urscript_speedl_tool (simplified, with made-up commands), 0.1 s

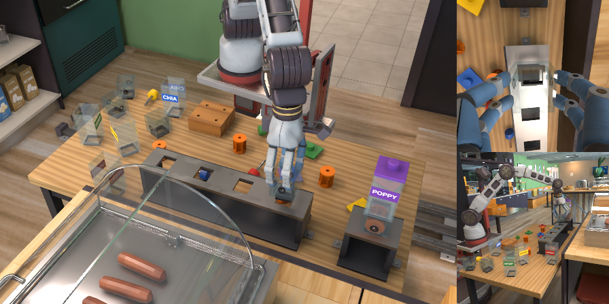R 117 688 725, 4 99 -12, -41 -9 -91, 51, tips 18 -34 146, 18 33 146, -18 33 146, -18 -34 146. Base. Camera 865, -1 65 76, 100 1 0

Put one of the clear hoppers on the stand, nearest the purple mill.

speedl(in_tool([0.000, 0.000, 0.000, 0.00, 0.00, 0.00]), a=5)
rq_move(182)
set_thumb([0.000, 0.000, 0.000])
set_index([0.000, 0.000, 0.000])
set_middle([0.000, 0.000, 0.000])
set_ring([0.000, 0.000, 0.000])
set_base([0.000, 0.000, 0.00])
